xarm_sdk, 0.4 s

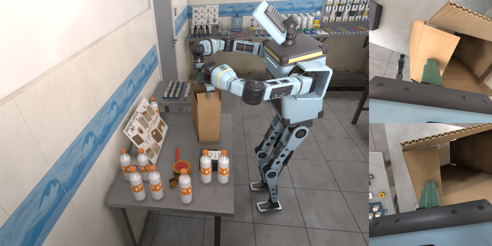R 541 -156 355, -2 28 -96, -11 95 28, 0. L 512 66 347, 2 -27 -96, 12 -96 27, 0. Base. Camera 654 1379 1044, 1 -83 -56, -100 3 -7
right.set_servo_cartesian([541.4, -156.1, 355.0, 163.8, 0.5, -173.5])
right.set_gripper_position(0)
left.set_servo_cartesian([511.7, 66.1, 347.0, 164.5, 0.5, 6.9])
left.set_gripper_position(0)
base.move(0.0, 0.0, 0.0)

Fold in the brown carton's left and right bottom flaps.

right.set_servo_cartesian([539.9, -142.9, 315.3, 172.0, -2.0, -173.0])
left.set_servo_cartesian([512.5, 55.4, 307.1, 172.7, -2.0, 7.3])
left.set_gripper_position(1)
